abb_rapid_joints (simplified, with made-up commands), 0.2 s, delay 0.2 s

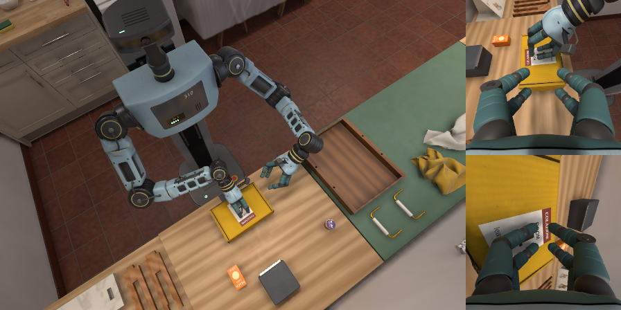R joints 39 18 -74 104 2 -86 75, 486 -4 105, 67 0 -74, 74 0 67, 14, tips 19 -15 131, 19 15 131, -19 15 131, -19 -16 131. L joints 22 36 -15 100 88 -90 21, 464 146 201, 0 -76 -65, -99 7 -8, 40, tips 18 28 132, 19 -28 131, -19 -28 131, -19 28 131. Torso joints 751. Base. Camera 671 -71 1104, -39 16 -91, 54 84 -8
T_ROB_R: MoveAbsJ [38.6,18.2,-74.2,104.3,1.5,-85.6,75.0], v10, fine, tool0;
T_ROB_R: g_MoveTo 14.1;
T_ROB_R: Set_thumb [18.6,-15.5,131.0];
T_ROB_R: Set_index [18.6,14.8,131.2];
T_ROB_R: Set_middle [-18.6,15.2,131.0];
T_ROB_R: Set_ring [-18.6,-15.7,131.1];
T_ROB_L: MoveAbsJ [21.6,35.8,-14.6,100.0,87.6,-89.5,21.5], v10, fine, tool0;
T_ROB_L: g_MoveTo 39.9;
T_ROB_L: Set_thumb [18.4,28.1,131.5];
T_ROB_L: Set_index [18.6,-28.0,131.1];
T_ROB_L: Set_middle [-18.6,-28.1,131.3];
T_ROB_L: Set_ring [-18.6,28.0,131.3];
Set_torso [750.6];
Set_base [0.0,0.0,0.0];

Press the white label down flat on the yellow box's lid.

T_ROB_R: MoveAbsJ [38.4,18.3,-75.9,103.1,0.9,-84.3,76.7], v40, fine, tool0;
T_ROB_R: Set_thumb [18.9,-15.5,131.1];
T_ROB_R: Set_index [18.6,15.3,131.5];
T_ROB_R: Set_middle [-18.6,14.9,130.7];
T_ROB_R: Set_ring [-18.6,-14.9,130.8];
T_ROB_L: MoveAbsJ [21.8,35.8,-14.7,99.8,87.6,-89.6,21.5], v10, fine, tool0;
T_ROB_L: g_MoveTo 39.8;
T_ROB_L: Set_index [18.6,-28.1,131.0];
T_ROB_L: Set_middle [-18.6,-28.2,131.2];
T_ROB_L: Set_ring [-18.6,28.1,131.2];
Set_base [0.1,0.0,0.0];
